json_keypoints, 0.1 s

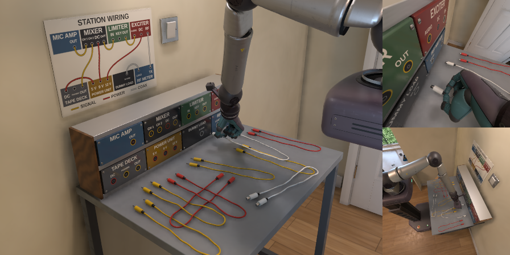R 604 -137 37, 39 23 -89, -5 -96 -27, 0, tips 17 39 106, 19 53 108, 7 45 62, -10 43 55, -22 42 50. Base. Camera -76 785 594, 61 -68 -41, -76 -65 -3
{"arm": {"points": [557.4, -164.1, 144.0, 604.2, -127.1, 39.4, 603.2, -146.3, 34.0], "thumb": [17.2, 38.6, 105.9], "index": [19.0, 52.6, 107.8], "middle": [6.6, 45.3, 62.1], "ring": [-10.1, 42.7, 55.4], "little": [-22.1, 42.2, 50.3]}, "base": [0.0, 0.0, 0.000]}

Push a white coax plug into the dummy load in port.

{"arm": {"points": [577.1, -153.6, 137.6, 623.3, -113.0, 34.1, 622.1, -132.0, 28.1], "thumb": [20.2, 58.6, 92.9], "index": [23.1, 34.5, 93.8], "middle": [6.7, 44.9, 61.8], "ring": [-10.1, 42.8, 54.5], "little": [-21.6, 41.9, 50.5]}, "base": [-0.2, -0.1, 0.000]}
